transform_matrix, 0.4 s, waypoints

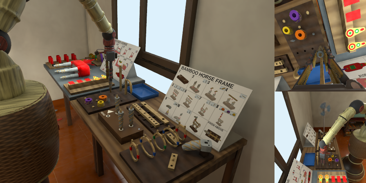R 610 338 848, -1 0 -100, 21 98 -1, 23. Base. Camera 109 -818 1320, 48 77 -42, 86 -52 2
matrix: -0.977 0.214 -0.008 0.610 0.214 0.977 -0.004 0.338 0.007 -0.005 -1.000 0.848; gripper: 0.023
base: 0.000 0.000 0.000

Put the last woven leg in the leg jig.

matrix: -0.977 0.214 -0.007 0.610 0.214 0.977 -0.003 0.338 0.006 -0.004 -1.000 0.857; gripper: 0.020
